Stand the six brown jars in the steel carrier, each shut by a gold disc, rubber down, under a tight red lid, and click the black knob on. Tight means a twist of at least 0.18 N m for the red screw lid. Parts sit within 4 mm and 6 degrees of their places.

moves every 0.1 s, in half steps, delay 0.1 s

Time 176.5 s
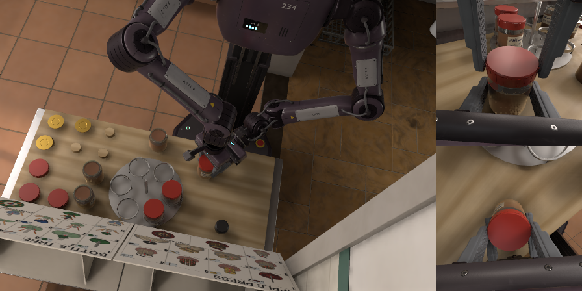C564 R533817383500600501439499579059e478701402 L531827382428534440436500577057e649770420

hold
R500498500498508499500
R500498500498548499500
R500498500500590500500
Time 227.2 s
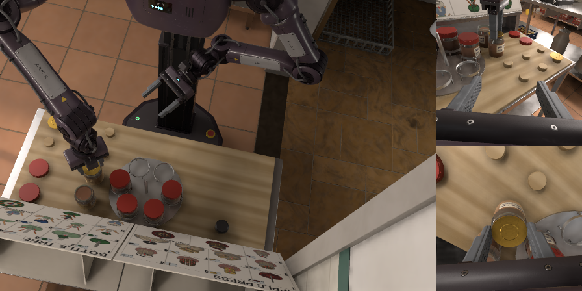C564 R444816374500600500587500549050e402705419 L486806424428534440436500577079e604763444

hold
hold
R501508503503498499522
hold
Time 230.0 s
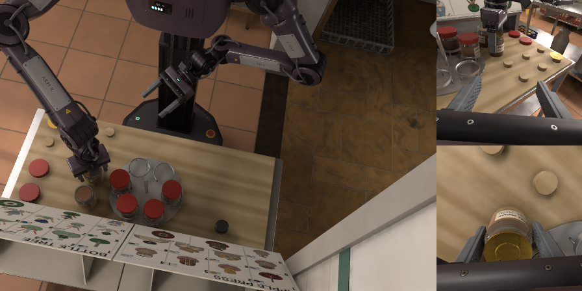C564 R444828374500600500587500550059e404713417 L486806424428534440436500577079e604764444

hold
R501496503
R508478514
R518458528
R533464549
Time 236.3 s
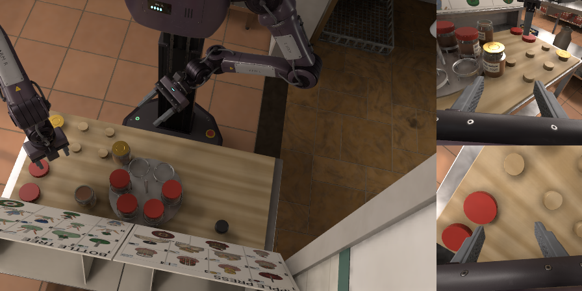C564 R418819382500600500582500557072e386709435 L484811420428534440436500577072e601766442

R598472521e527490465 L543470522
R599476522 L525482513
R599478522 L508494505
R598480523
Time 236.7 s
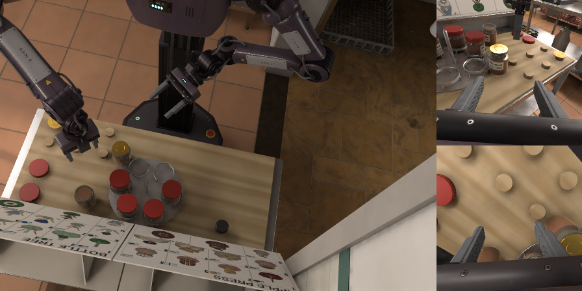C564 R440813387500600500582500557072e390707429 L491806424428534440436500577072e608759444

R599480522
R595488521
R583494521
R550498514
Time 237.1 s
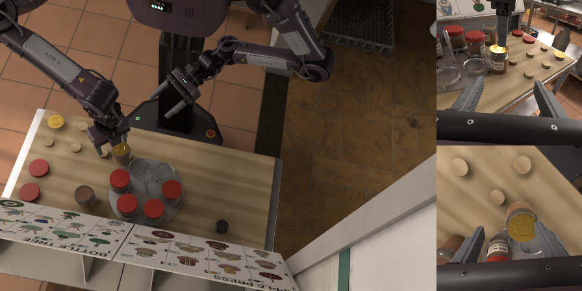C564 R461810391500600500582500557072e400708421 L491806423428534440436500577072e608759444

hold
hold
hold
hold
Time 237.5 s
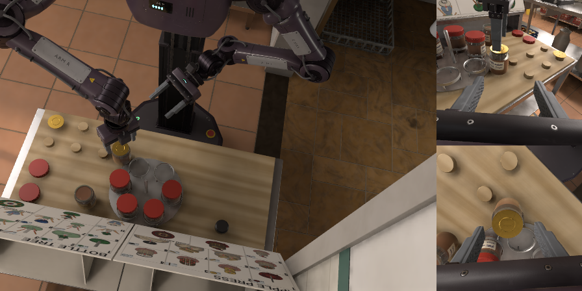C564 R465810392500600500582500557072e404709418 L491806423428534440436500577072e608759444

hold
R499500502 L500498504
hold
hold
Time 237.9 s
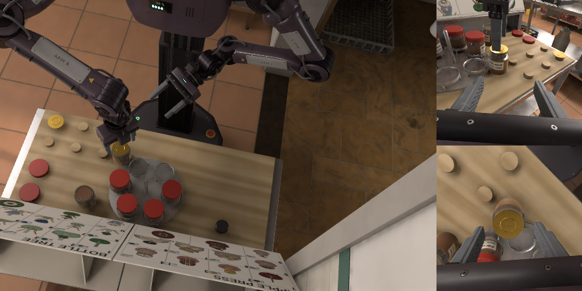C564 R464810392500600500582500557072e403709418 L491806424428534440436500577072e608759444

hold
R499518502
R499538502
R499542502e511518493
R499536502500502500500
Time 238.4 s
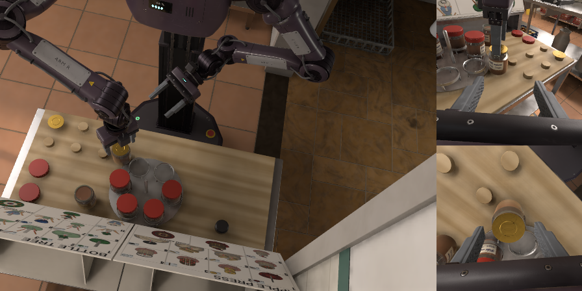C564 R464815392500600500582500557072e404712418 L491806424428534440436500577072e608759444

R499532502
R499534502500500500500
R501536503
R499532502
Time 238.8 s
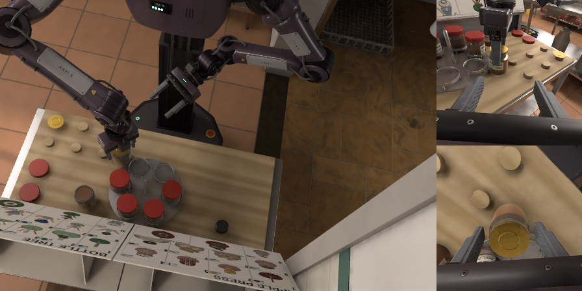C564 R464823392500600500582500557072e406715417 L491806424428534440436500577072e608760444

R499518502
R501504503
hold
hold
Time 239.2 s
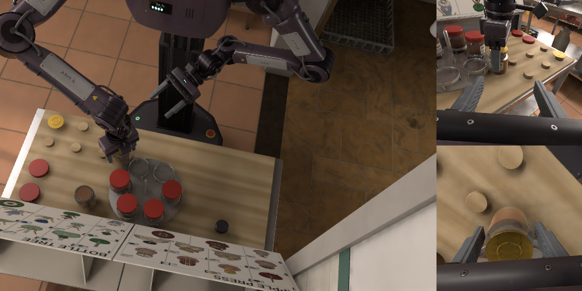C564 R464827392500600500582500557072e407718416 L491806424428534440436500577072e608760444

R499500502500500500472
hold
L499500502
hold
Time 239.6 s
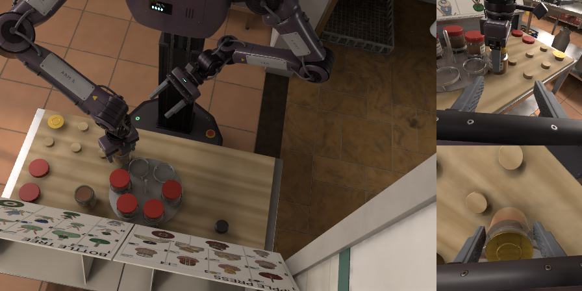C564 R464827392500600500582500557061e407718416 L491806424428534440436500577072e608760444

hold
hold
R501494503
R504476512
R511458523
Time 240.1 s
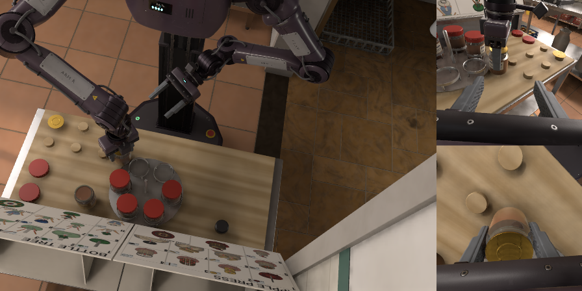C564 R464827392500600501582500557057e407718416 L491806424428534440436500577072e608760444

R523470547
R533492568
R535512569
R527522555
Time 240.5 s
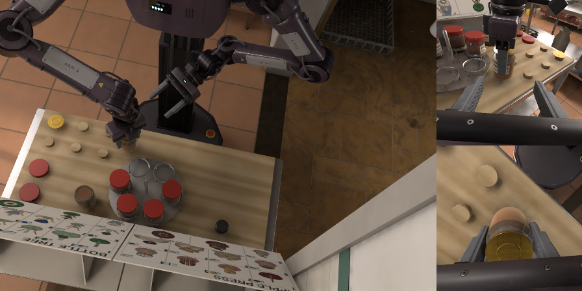C564 R470823403500600500582500557057e406717417 L491806424428534440436500577072e608760444

R516522531
R505516510
R500510504
hold
